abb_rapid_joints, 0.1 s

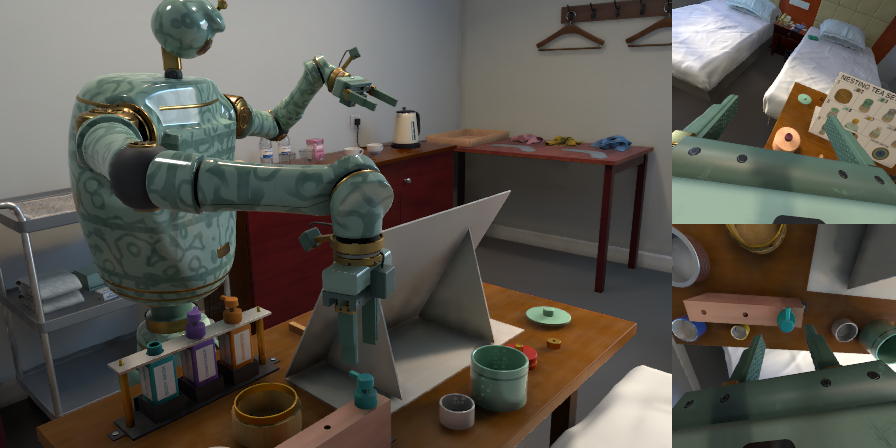R joints 92 51 -87 59 121 -105 54, 574 -458 171, 0 0 -100, 23 97 0, 51. L joints -1 76 41 136 95 -73 -134, 458 350 430, 88 -26 -40, -28 -96 0, 110. Torso joints 318. Base. Camera 739 -1147 534, -26 93 -27, 97 26 -4
T_ROB_R: MoveAbsJ [92.2,51.4,-87.4,59.1,121.0,-105.0,54.3], vmax, fine, tool0;
T_ROB_R: g_MoveTo 51.0;
T_ROB_L: MoveAbsJ [-0.7,75.6,40.8,136.2,95.2,-73.0,-133.6], vmax, fine, tool0;
T_ROB_L: g_MoveTo 110.0;
Set_torso [317.7];
Set_base [0.0,0.0,0.0];

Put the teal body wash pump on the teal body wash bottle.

T_ROB_R: MoveAbsJ [90.4,50.2,-87.1,58.0,119.3,-102.5,52.7], vmax, fine, tool0;
T_ROB_L: MoveAbsJ [-0.7,75.5,40.9,136.2,95.3,-73.0,-133.6], vmax, fine, tool0;
